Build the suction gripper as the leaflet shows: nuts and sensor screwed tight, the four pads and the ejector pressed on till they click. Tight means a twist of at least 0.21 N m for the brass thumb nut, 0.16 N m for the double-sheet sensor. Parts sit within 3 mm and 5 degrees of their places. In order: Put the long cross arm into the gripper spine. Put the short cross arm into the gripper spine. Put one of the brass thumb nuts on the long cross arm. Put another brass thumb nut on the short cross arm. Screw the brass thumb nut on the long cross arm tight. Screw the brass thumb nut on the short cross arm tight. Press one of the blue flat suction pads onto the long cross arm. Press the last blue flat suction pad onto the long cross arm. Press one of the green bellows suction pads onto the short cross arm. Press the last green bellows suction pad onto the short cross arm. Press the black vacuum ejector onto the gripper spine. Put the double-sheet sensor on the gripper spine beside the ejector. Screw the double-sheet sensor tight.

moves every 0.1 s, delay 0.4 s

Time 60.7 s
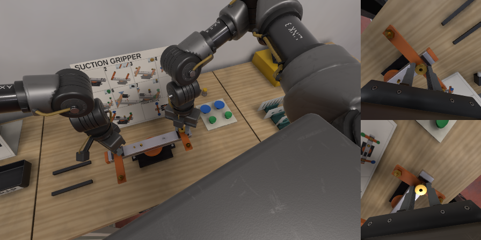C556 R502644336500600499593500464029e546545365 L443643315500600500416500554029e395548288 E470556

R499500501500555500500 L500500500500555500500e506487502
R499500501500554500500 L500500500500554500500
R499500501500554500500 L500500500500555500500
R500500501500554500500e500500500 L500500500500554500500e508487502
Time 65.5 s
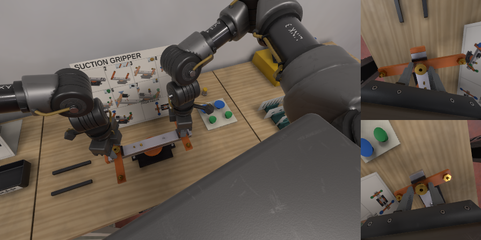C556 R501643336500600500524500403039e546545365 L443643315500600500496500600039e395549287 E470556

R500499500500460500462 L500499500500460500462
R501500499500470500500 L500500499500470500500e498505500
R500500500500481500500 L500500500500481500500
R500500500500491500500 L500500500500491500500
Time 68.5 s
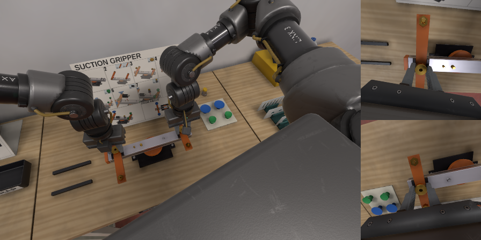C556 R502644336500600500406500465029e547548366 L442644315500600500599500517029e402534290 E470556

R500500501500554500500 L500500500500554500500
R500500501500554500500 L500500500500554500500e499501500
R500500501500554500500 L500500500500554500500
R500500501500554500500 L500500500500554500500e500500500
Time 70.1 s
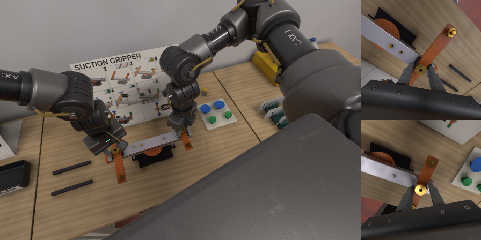C556 R502644336500600500554500584039e548551365 L443644315500600500431500428039e406530291 E470556

R500500500500445500500 L500500500500445500500
R500500500501445500500e497495500 L500500499500446500500
R500500500501446500500 L500500499500446500500
R500499499500446500500 L500500500500446500500e496509499
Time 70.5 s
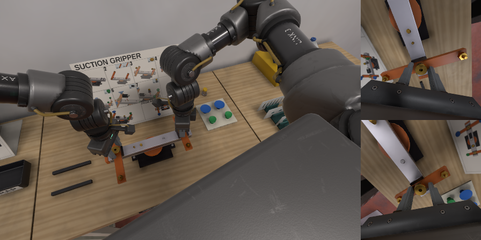C556 R502644336500600500490500599039e548550366 L443644315500600500491500400039e402535290 E470556

R500499499500446500500 L500500500500446500500
R500500500500446500500 L500500500500446501500
R500501500500445500500 L501500500500445501500
R500500500500446500500e499495500 L501500500500446500500
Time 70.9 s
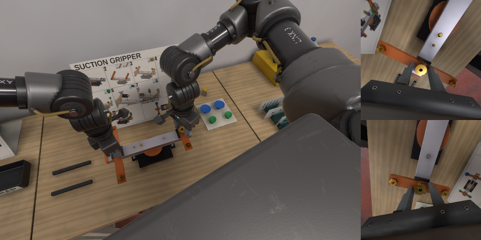C556 R502644336500600500420500560039e547549365 L443644314500600500567500426039e398540289 E470556

R500499500501446500500 L500500500500446500500e495509499
R500499500501446500500 L499500499500446500500
R500500499500446500500 L500500500500446500500
R500501500500446500500 L501501499500446500500e499504500
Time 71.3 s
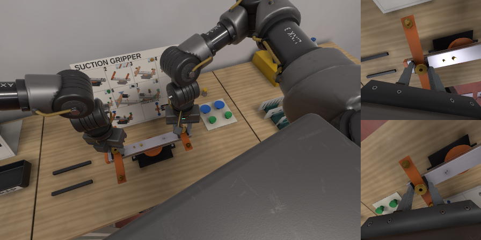C556 R502644336500600500402500482039e547549365 L443644315500600500600500498039e396545288 E470556

R500500500500446500500 L500500500500446500500e500495501
R500500500500445500500 L500499500500445500500
R500499500500445500500 L500499500500446500500e500497501
R500500499500446500500 L500500500500446500500
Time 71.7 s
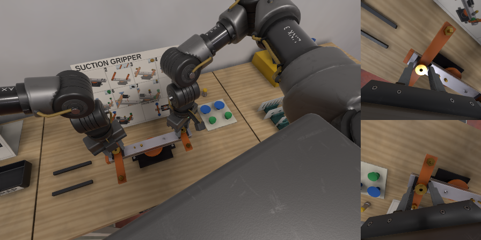C556 R502645336500600500445500416039e547548366 L443645315500600500570500571039e395551288 E470556

R500500499500447500500e499496500 L500500500500446500500e499504500
R500500500500446500500 L500501499499446500500e500500501
R500499500500446500500 L500500500500447500500e501497501
R501499500500453500500 L500499500500453500500
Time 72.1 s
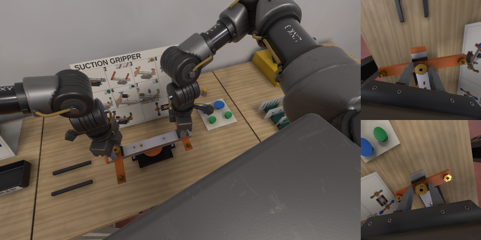C556 R502644336500600500524500403039e547547365 L443644315500600500495500600039e395549287 E470556

R500500500500460500462 L500499499500460499462e498502500
R500500500500471500500 L500500500500470500500
R500501500500480500500 L500500500500480500500
R500501500500490500500 L501501499500490500500
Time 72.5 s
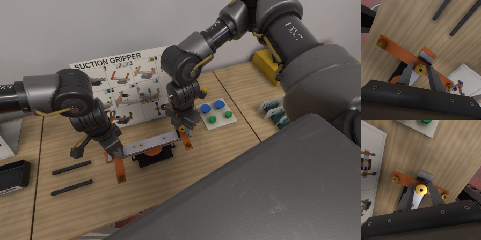C556 R502643336500600500587500451039e546545365 L443643315500600500425500566039e395549288 E470556

L500500500
hold
hold
hold
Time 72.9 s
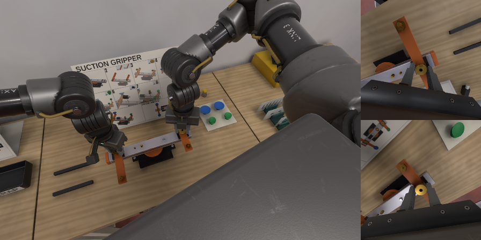C556 R502645336500600499600500495029e546546365 L443646315500600500403500524029e395552288 E470556

hold
R500501500500509500500 L500500500500509500500
R500501500500520500500 L500500500500518500500
R500501500500531500500 L500500500500529500500
R500501500500541500500 L500500500500538500500
R500501500500549500500 L500500500500546500500e503489502
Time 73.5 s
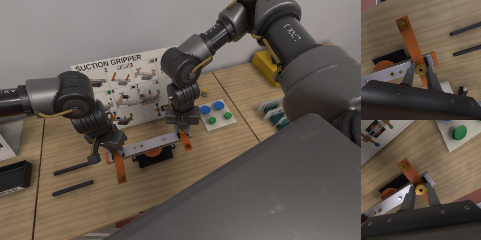C556 R502645336500600499600500498029e546546365 L443645315500600500402500522028e394552287 E470556

R499501500500554500500 L500500500500551500500
R499501500500556500500e499501500 L500500500500553500500e501494501
R499501500500557500500 L500500500500553500500e504487502
R499501500500557500500 L500500500500554500500
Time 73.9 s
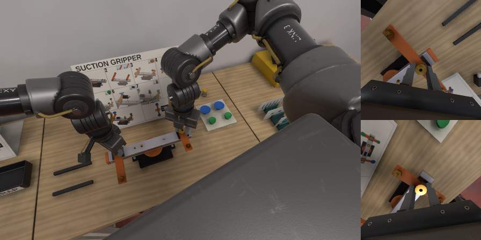C556 R502645336500600500590500457029e546547366 L443645315500600500419500559028e395551288 E470556

R499501500500556501500 L500500500500553500500
R499501501500557501500 L500500500500553500500
R499501501500556500500e501502500 L500500500500553500500e509487503
R499501501500556500500 L500500500500553500500
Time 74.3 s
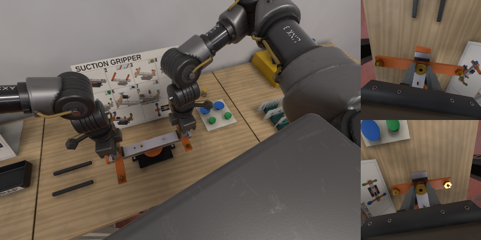C556 R502645336500600500541500409029e546548366 L442645315500600500474500597028e396546289 E470556

R499501501500557501500 L500500500500553500500
R499501501500557501500e501501501 L500500500500553500500
R499501501500557500500 L500500500501553500500
R500501502500557500500 L500500500501554500500
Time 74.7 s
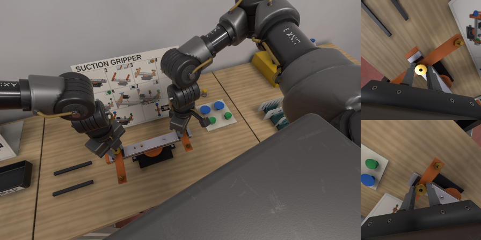C556 R502645336500600500451500413029e547549366 L443646315500600500560500580028e399541290 E470556

R500501502500555500500 L500500500500553500500
R500501502500550500500 L500500500500549500500e501497500
R500501502500543500500 L500500500500544500500
R500501502500531500500 L500500500500537500500
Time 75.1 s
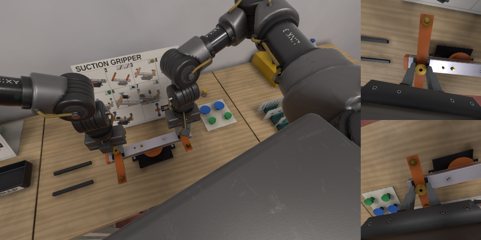C556 R502646336500600500402500478029e547550366 L443646315500600500599500513028e402536291 E470556

R500501501500521500500e500498500 L500500500500532500500e499503500
R500501501500512500500 L500500500500528500500
L500500500500525500500
L500500500500524500500
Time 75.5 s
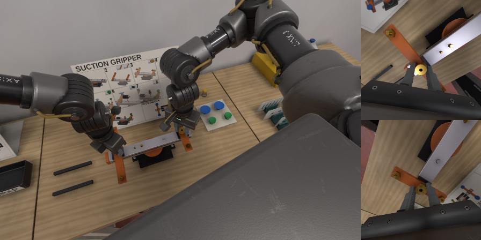C556 R502645336500600500413500549029e548551366 L443646315500600500582500443028e404534291 E470556

L500500500500523500500e497502499
L500500500500523500500e495506499
L500500500500523500500
L500500500500523500500
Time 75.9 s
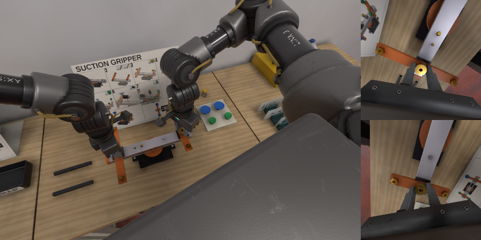C556 R502646336500600500424500565029e548551366 L443646315500600500550500414028e404534291 E470556

L500500500500522500500
L500500500500517500500
R500500500500500500500 L500500500500496500500
hold
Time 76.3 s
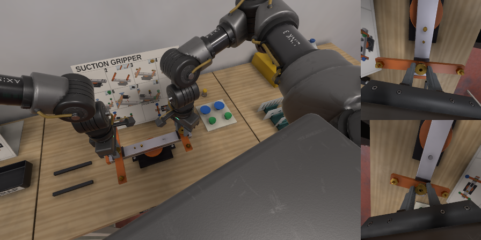C556 R502646336500600500424500565029e548551366 L443646315500600500518500402028e404535291 E470556

hold
hold
hold
R500500500500510500500
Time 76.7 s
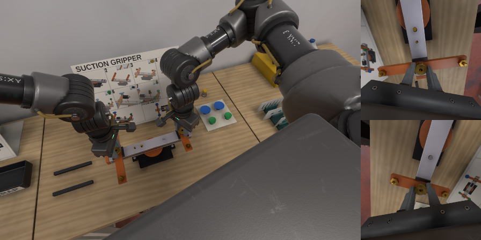C556 R502646336500600500424500565029e547551366 L443646315500600500501500400029e404534291 E470556

R500500500500520500500
R500500500500523500500
R500500500500523500500
R500500500500523500500
R500500500500524500500 L500500500500500500500
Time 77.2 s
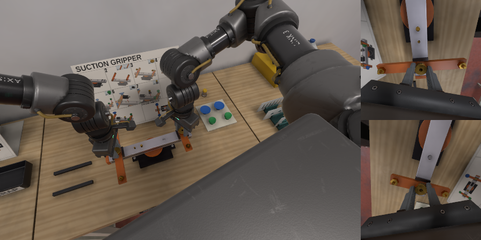C556 R502646336500600500425500566029e547551366 L443646315500600500505500400029e404534291 E470556

R500500500500524500500
R500500500500523500500
R500500500500517500500e499498500
R500500500500511500500
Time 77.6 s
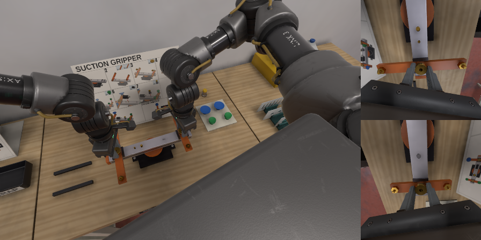C556 R501646336500600500455500589029e548552365 L443646315500600500505500400029e404534291 E470556

R500500500500508500500
R500500500500508500500
R500500500500509500500
R500500500500499500500
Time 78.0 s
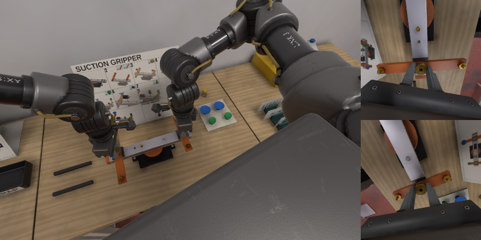C556 R502645336500600500485500599028e548552366 L443646315500600500505500400029e404534291 E470556

R500500500500495500500
hold
hold
hold
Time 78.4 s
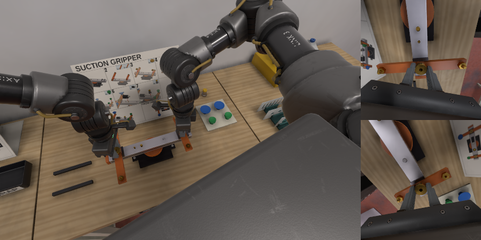C556 R502645336500600500494500600028e548552366 L443645315500600500505500400029e404534291 E470556

R500500500500499500515 L500500500500500500515
hold
hold
hold
L500498499
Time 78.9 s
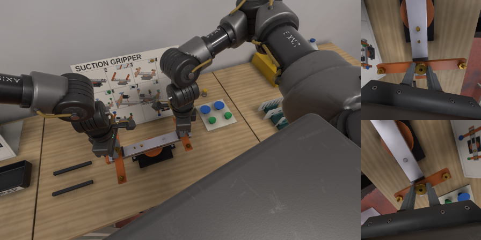C556 R502645336500600500492500600028e548552366 L443645315500600500505500400029e404534291 E470556

L500491499
L499485499500499500500
L493481497500496500500
L484480492500491500500
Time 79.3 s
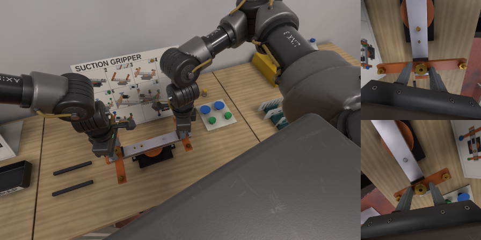C556 R502645336500600500491500600043e548552365 L443645315500600500505500400044e404534291 E470556

L470483484500483500500
L456486477500475500500
L447488472500470500500
L444487470500467500500
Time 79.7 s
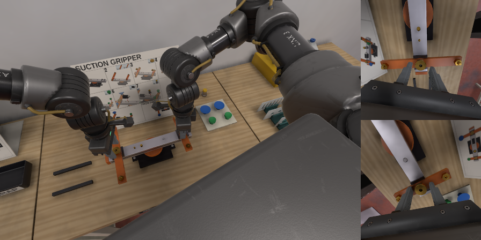C556 R501645336500600500491500600043e548552365 L442641314500600500506500400044e402529289 E470556

L444486469499466500500e449499452
L444486470499467500500e452498447
L444487470500467500500e455505443
L443487469500467500500e461505441
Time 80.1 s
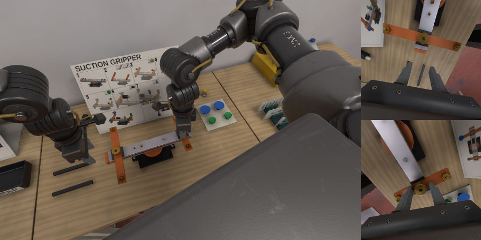C556 R501645336500600500491500600043e548552365 L427634307500600500535500406044e385524277 E470556

L443487469499467500500
L445487471499468501500
L449488473500470501500
L456489476500473501500
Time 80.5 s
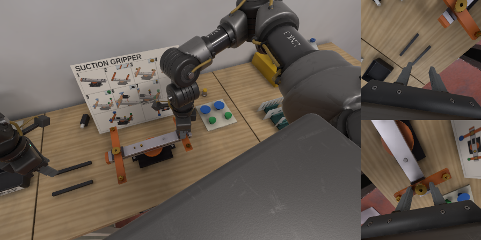C556 R502645336500600500491500600043e548552365 L403628294500600500576500435044e364524254 E470556

L468492483500481500500
L481495491499489500500
L491498497499495501500
L498499500
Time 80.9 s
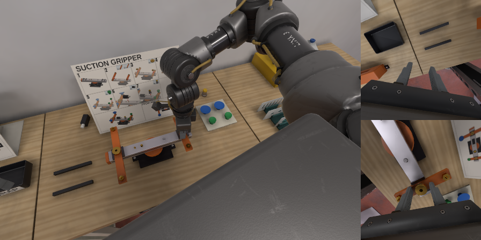C556 R502645336500600500491500600043e548552366 L376622279500600500599500484044e353525229 E470556

hold
hold
R500500499
R500506499e500505500 L500506500e501503500
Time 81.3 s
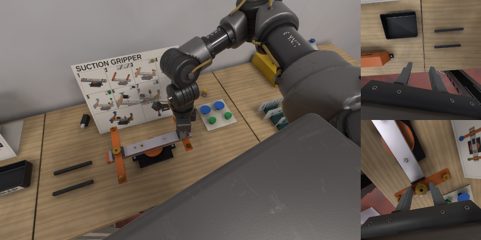C556 R502645336500600500491500600043e548552366 L367619274501600500600499504044e351525221 E470556

R500514500e500514500 L500514500e501512500
R501521501e500521500 L500520500e500520499
R501530501e499527500 L500521502e500521499
R499502503e501501500 L499501503e501503499
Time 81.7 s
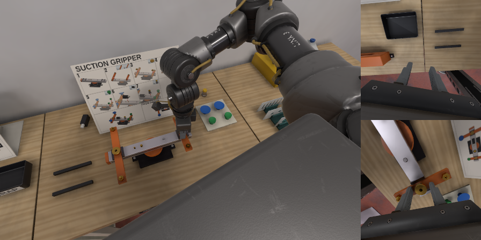C556 R501645336500600500491500600043e548552366 L366619274500600500600500505044e351525220 E470556

R499502504 Le500493498
hold
hold
R502502499500500500500
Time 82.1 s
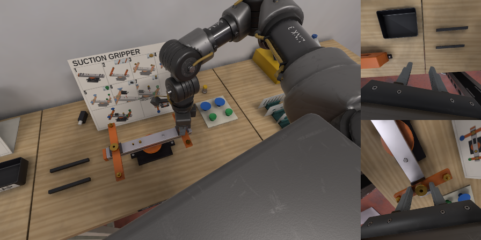C555 R501639338500600500491500600043e548547368 L366619275500600500600500504044e351525223 E470556

hold
R502498500e500493500
R502491500e498484499
R503482502e504478499
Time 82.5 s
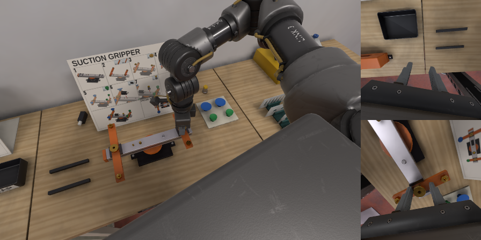C556 R501640337500600500491500600042e548548366 L366618274500600500600500504044e351524220 E470556

R505477505500500500504e510477499
R513482513500501500500e522484499
R523493524500502500509e535494499
R533504534e547503498
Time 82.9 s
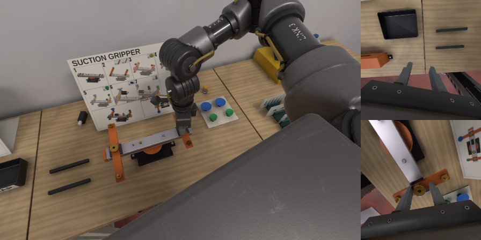C556 R501639337500600500491501600043e548545365 L366618274500600500600500504044e351524220 E470556

R539512540500502500504e552508496
R542516542500503500500e551510493
R542517542500502500505
R541517541500502500500
